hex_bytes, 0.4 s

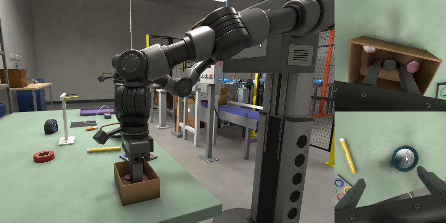R -212 160 887, -10 100 -2, -23 0 97, 110. L -80 272 488, 0 100 0, -38 0 93, 38. Camera 293, 0 18 98, 100 -1 0

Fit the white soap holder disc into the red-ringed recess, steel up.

8008018008008008000008067F8800800800800C82
